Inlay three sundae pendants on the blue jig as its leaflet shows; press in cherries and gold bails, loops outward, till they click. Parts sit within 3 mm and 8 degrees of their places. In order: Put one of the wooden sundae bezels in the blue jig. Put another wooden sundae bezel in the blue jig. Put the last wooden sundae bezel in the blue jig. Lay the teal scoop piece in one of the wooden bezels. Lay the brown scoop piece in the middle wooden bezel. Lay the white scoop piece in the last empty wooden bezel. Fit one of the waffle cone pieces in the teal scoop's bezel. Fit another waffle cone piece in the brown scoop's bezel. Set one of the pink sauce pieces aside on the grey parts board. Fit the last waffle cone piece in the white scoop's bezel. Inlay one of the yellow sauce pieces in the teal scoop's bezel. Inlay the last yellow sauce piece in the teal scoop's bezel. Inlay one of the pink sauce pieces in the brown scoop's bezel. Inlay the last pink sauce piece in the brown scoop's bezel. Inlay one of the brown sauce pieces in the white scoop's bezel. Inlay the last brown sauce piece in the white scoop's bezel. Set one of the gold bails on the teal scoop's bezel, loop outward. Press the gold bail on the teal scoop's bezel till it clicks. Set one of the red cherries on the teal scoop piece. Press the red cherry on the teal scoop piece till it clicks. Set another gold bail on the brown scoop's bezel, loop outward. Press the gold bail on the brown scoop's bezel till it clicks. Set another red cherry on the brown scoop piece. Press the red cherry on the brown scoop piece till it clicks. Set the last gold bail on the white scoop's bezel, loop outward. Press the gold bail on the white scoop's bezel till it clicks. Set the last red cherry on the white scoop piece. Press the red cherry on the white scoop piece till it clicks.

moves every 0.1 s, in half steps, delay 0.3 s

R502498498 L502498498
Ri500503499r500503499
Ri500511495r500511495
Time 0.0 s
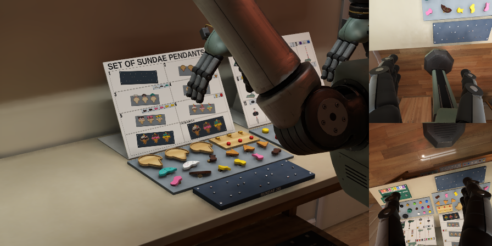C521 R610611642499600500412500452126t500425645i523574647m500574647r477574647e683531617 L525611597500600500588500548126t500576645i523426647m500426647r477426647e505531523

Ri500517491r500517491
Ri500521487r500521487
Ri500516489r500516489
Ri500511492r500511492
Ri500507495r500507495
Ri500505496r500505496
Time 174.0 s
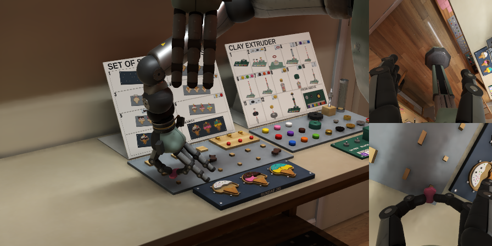C521 R497684631521597515592486463012t500483629i523599632m500513630r477599632e536569644 L506567489500600500504500600126t500576645i523426647m500426647r477426647e559486434

R525492504498542502500
R538496508497560505500
R549498512497576507500t500502500
R553498511499586508500
R557498511499590508500e571498557
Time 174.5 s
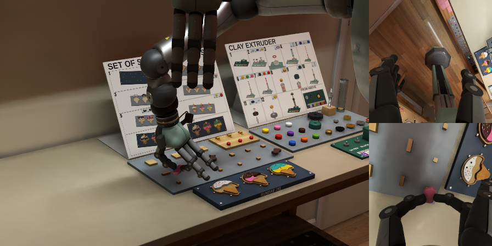C521 R502681632522597508577488437012t500483629i523599632m500513630r477599632e542569651 L505567489500600500504500600126t500576645i523426647m500426647r477426647e559486434

R559498510501594508500
R556496509501592508500t500501499m500498499
R556498509503594508500
R556498509505592505500
R556498509505592505500
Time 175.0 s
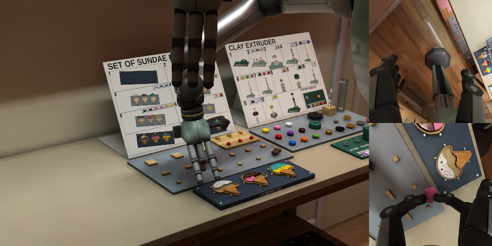C521 R517681636513599492504492400012t500483629i523599632m500513631r477599632e563568667 L506567489500600500504500600126t500576645i523426647m500426647r477426647e559486434

R556498509507592505500
R556498507507590503500
R558498506508592501500
R556496509508594499500
R554498507508592499500
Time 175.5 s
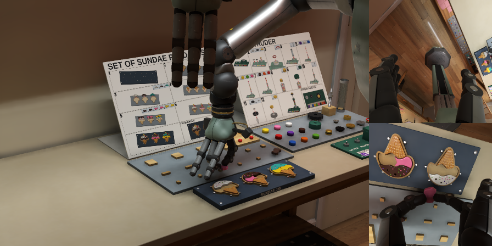C521 R531681639500600492427495432012t500483629i523599632m500513631r477599632e583566675 L506567489500600500504500600126t500576645i523426647m500426647r477426647e559486435

R554498507508592499500
R556498509508592497500
R554498509507592495500
R548502506505582493500
R539506505503568493500
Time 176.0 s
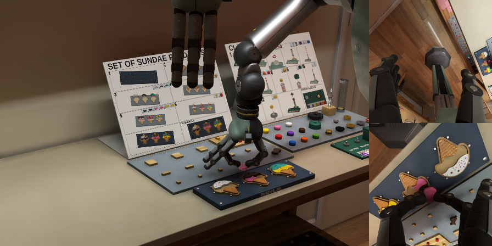C521 R546681642498600500401498512012t500483629i523599632m500513631r477599632e594562678 L506567489500600500504500600126t500576645i523426647m500426647r477426647e559486435

R527514503503546495500
R516520501502528498500
R508518499
R504512499
R502506500502500500500
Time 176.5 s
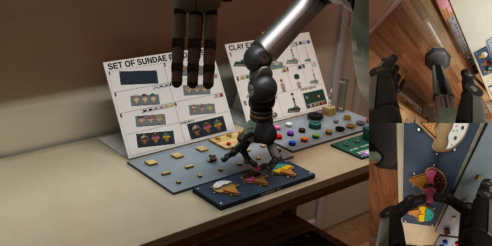C521 R555684643504600503422501562012t500483629i523599632m500513631r477599632e595562678 L506567489500600500504500600126t500576645i523426647m500426647r477426647e559486435

hold
hold
hold
R502500498502506500500e487500498
R502502498504512497500
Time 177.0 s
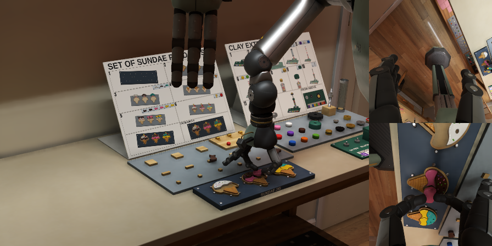C521 R555686644504600504422501563012t500483629i523599632m500513631r477599632e594563677 L506567489500600500504500600126t500576645i523426647m500426647r477426647e559486435

R500504498
R504506497
R504504499
R504504499
hold
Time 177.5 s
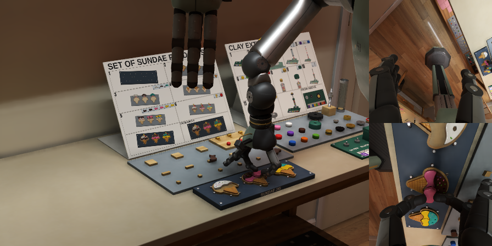C521 R555687644505600505426501567012t500483629i523599632m500513631r477599632e592564677 L506567489500600500504500600126t500576645i523426647m500426647r477426647e559486435

R500500498
hold
hold
hold
R504498497
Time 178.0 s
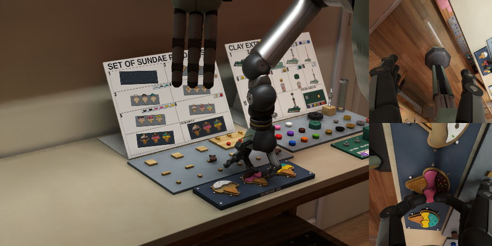C521 R555688644505600505426501567012t500483629i523599632m500513630r477599632e592564677 L506567489500600500504500600126t500576645i523426647m500426647r477426647e559486434

R504498497500502500500m500499500
Rt500501500
Rt500499500m500501500
hold
Rt500498500m500502500
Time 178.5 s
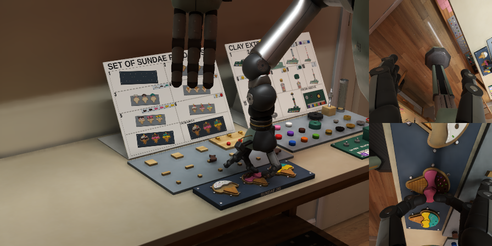C521 R556688643505600505426501568012t500483629i523599632m500513631r477599632e592564677 L506567489500600500504500600126t500576645i523426647m500426647r477426647e559486435

Rt500498500m500502500
Rt500497500m500503500
hold
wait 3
R500490500t500501500
R496482503500500502500
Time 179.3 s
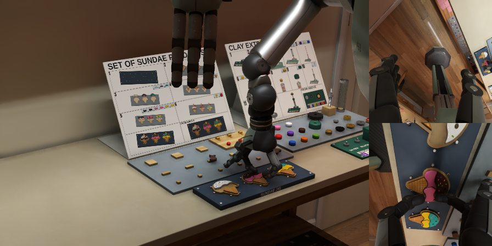C521 R556688643505600505426501568018t500480629i523599632m500516630r477599632e592564677 L506567489500600500504500600126t500576645i523426647m500426647r477426647e559486435

R489486508500500512500i500501499m500501500r500501499
R486494511501500520500i500502498r500502498
R493502507501502516500i500503498r500503497
R498508502i500504497
R500512500
R500510498
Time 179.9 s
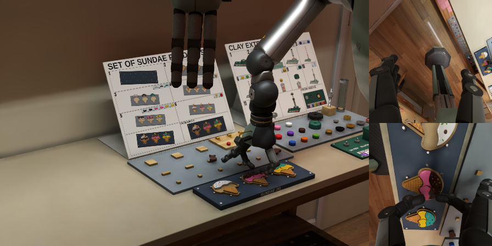C521 R553686646496600505427494568018t500481629i523599632m500517630r477599633e597561678 L506567489500600500504500600126t500576645i523426647m500426647r477426647e559486434

R502504498
hold
Ri500502498
Rt500499502
hold
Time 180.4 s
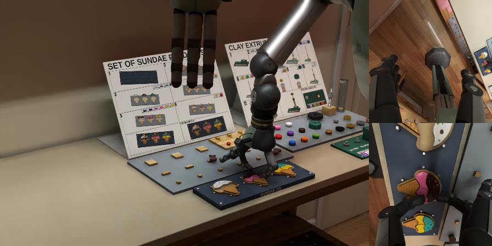C521 R552688646495600505427493568018t500482628i523601631m500517630r477599633e596562678 L506567489500600500504500600126t500576645i523426647m500426647r477426647e559486435

R502498500
R502492500t500498502
R502486498t500498502
R502482498t500499500r500503497
R502476500500498500500t500497499m500504500
R500470500500494500500t500494499m500507500r500503498
R495472505500482500500t500493500m500508500
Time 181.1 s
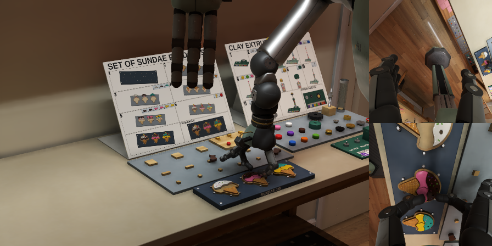C521 R553687646495600505427493568019t500480630i523601631m500517630r477599633e597561678 L506567489500600500504500600126t500576645i523426647m500426647r477426647e559486435

R488482512500466500500t500494500r500504496
R479490522500446498500
R470496527500426498500
R465498532500412498500
R465500534500408498500
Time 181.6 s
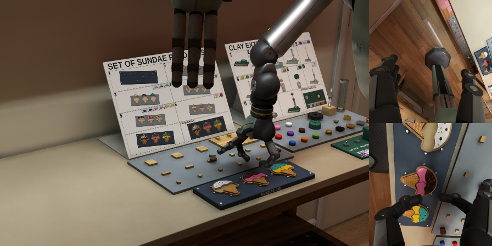C521 R551681647494600504418493557032t500474629i523601631m500525630r477601631e600558678 L506567489500600500504500600126t500576645i523426647m500426647r477426647e559486435

R463498535500406498500
R463498535500406498500
R463498535500406498500
R465498534502406498500
R463498535502406500500
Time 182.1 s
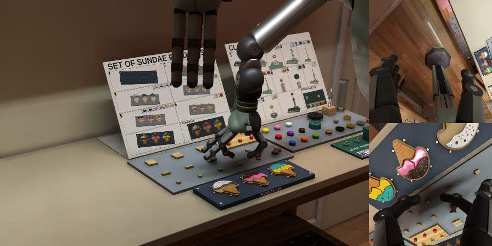C521 R540681657496600499404496473035t500473629i523601631m500526631r477602629e596560678 L506567489500600500504500600126t500576645i523426647m500426647r477426647e559486434

R465498534502408500500e467506496
R465498532504410499500
R469496530504418501500
R476500524502432500500
R483506517502452500500
